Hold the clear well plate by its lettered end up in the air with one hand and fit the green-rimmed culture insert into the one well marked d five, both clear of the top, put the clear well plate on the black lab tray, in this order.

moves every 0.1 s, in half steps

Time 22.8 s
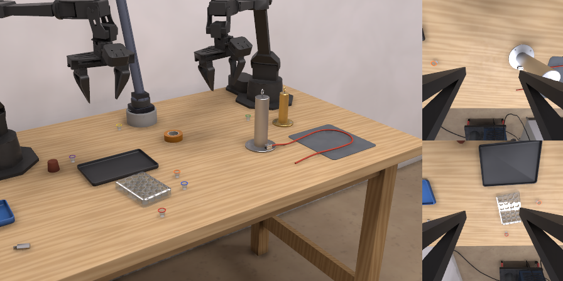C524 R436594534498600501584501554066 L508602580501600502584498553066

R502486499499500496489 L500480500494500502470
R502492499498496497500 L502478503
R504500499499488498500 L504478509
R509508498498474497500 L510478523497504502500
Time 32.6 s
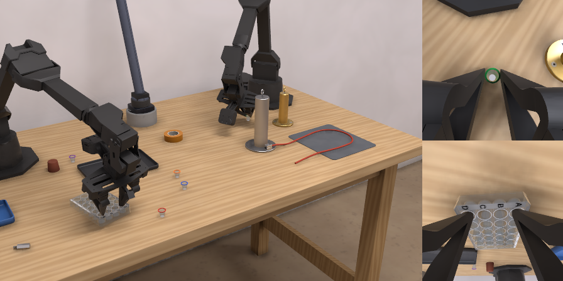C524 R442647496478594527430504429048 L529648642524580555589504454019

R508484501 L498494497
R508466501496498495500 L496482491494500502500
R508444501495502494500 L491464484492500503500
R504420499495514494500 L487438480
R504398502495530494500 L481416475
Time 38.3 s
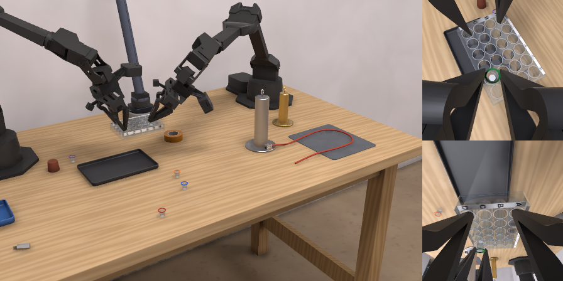C524 R440623564531593522447497585048 L459619567435576497495499600018

L501502494498500504500
L501502494
L502498496
L502490496
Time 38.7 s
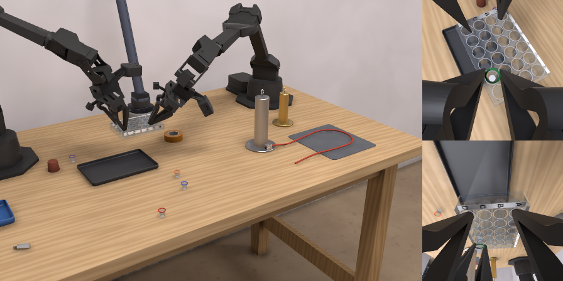C524 R440623564531593522447498585048 L459621567434575498495499600018

hold
L502488496497500502508
hold
hold
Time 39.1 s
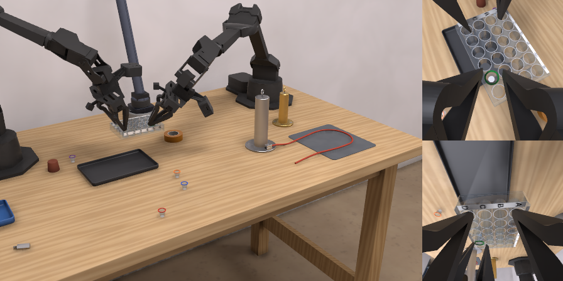C524 R440623564531593522447498585048 L458621567434575498495499600026

hold
L502484496
L501470494495498504500
L501452492492498503500
L510426493491498504500
R504484502 L525400493489498506500
R498486494 L556386495
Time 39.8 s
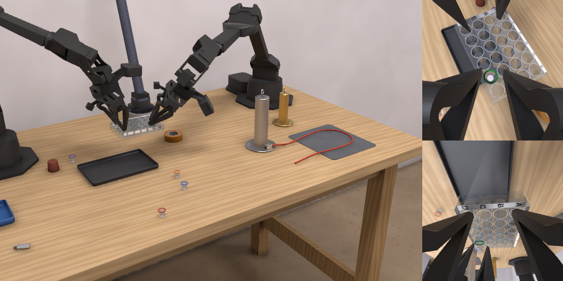C524 R440623564531593522447498585048 L459620568434576499495498600026

R488490481500500493500 L590382496489498506519
R472496463 L614396498
R460504445500502490500 L621412501494498505540
R454516437 L601424504
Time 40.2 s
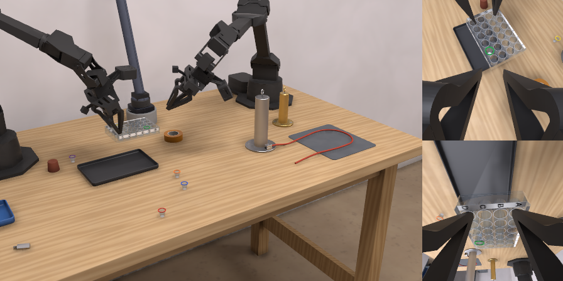C524 R436624560531592522446498584048 L474609567434575497495499600026

R454528440500504490500 L573434507
R461544452 L542444508
R469554466502502493500 L518454507492502503500
R480548477501502494500 L505458506
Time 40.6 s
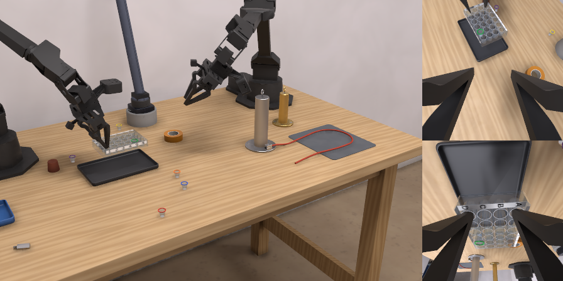C524 R429632552534591522446500584048 L483606567433575497494499600050

R489540486
R497522492
R501508494500502497500
R502500496
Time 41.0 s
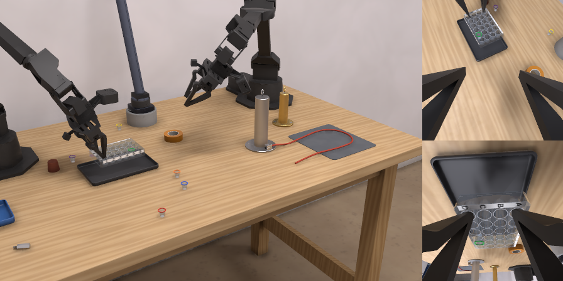C524 R427637551535591522446500584048 L483606567433575497495499600066

hold
hold
R506506491
R507514487
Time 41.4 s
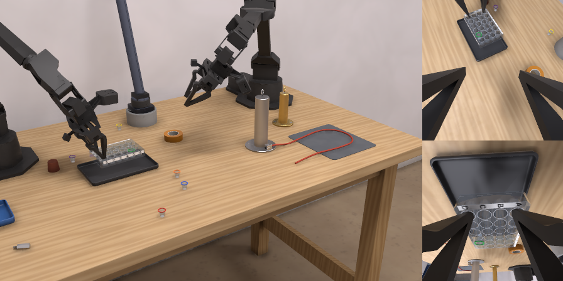C524 R428638551535591522446500584048 L483606568433575497495499600066

R506524485500502497500
R506528488501502494500
R504526492
R504522495
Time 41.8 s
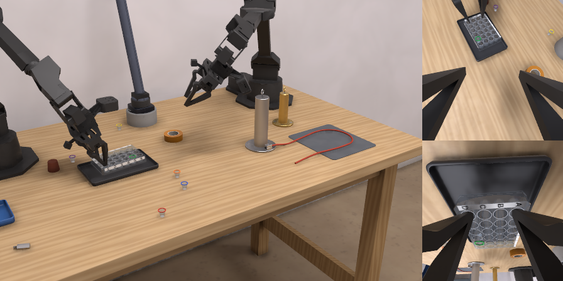C524 R428642550536590523446500584048 L483606568433575497495499600066

R502516496
R502512496
hold
hold
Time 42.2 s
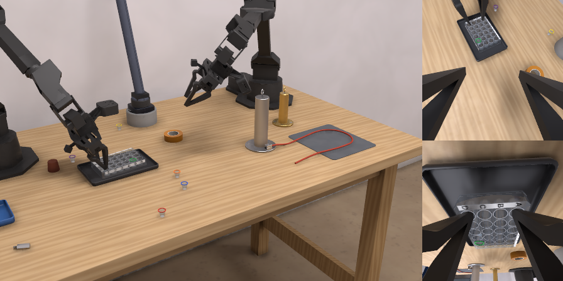C524 R428645550536590523446500584048 L483606568433575497495499600066

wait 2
R502502496
R503504498
hold
R500504497
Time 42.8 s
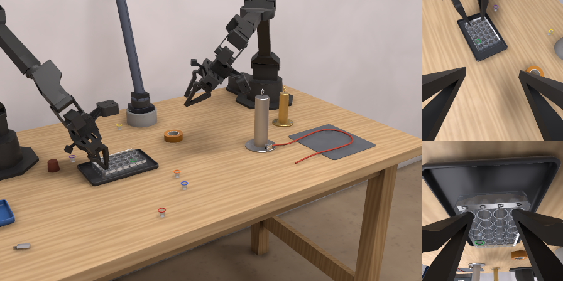C524 R428645550537590523447501585048 L483606568433575497495499600066

hold
hold
R502498496
R505494496499500498507
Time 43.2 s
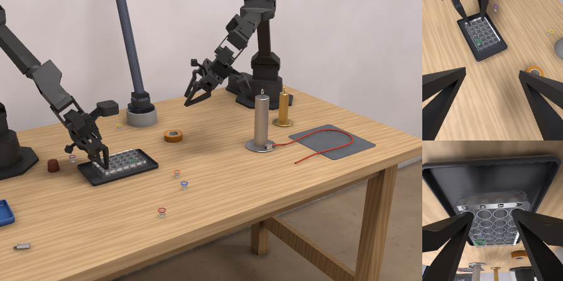C524 R428645550537590523447501585048 L483606568433575497495499600066

hold
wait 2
R506490495499502496500
R512474493498502494500
R518452491497502492500
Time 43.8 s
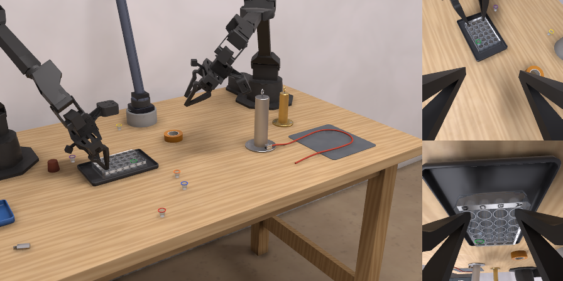C524 R428645550537590523447500585055 L483606568433575497495499600066

R517422489496502491500
R510398487496502491511
R486388478496500491500
R459390466
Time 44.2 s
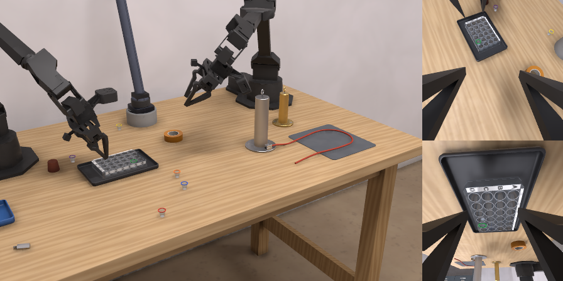C524 R428634549538590522447502585066 L483606568433575497495499600066

R431410452496500495500
R416430449499502498500
R423450455499500498500
R440466468
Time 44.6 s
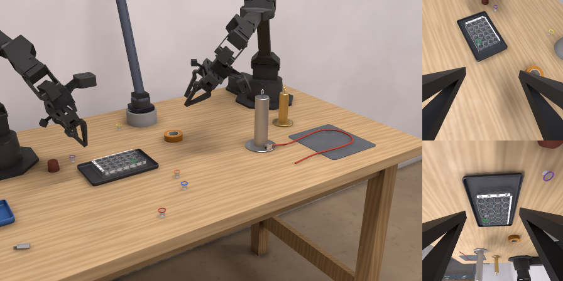C524 R416623542539590522447502585066 L483606568433575497495499600066

R465478481
R483486491
hold
hold
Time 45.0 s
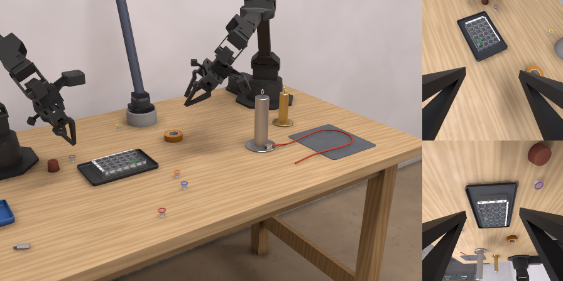C524 R412621540538590522447501585066 L483606568433575497495499600066

hold
hold
hold
hold
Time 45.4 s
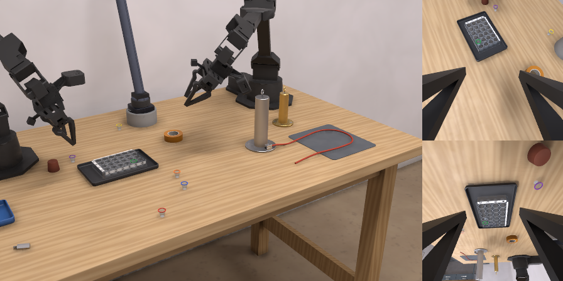C524 R412621540538590523447501585066 L483606568433575497495499600066

hold
hold
hold
hold
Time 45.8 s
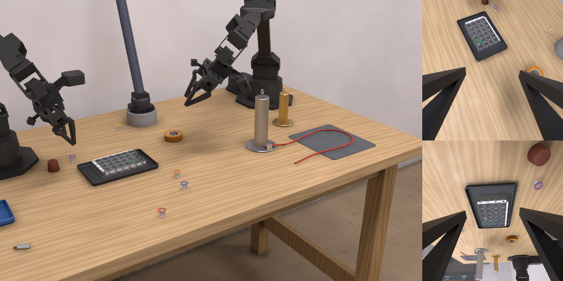C524 R412621540538590523447501585066 L483606568433575497495499600066

done
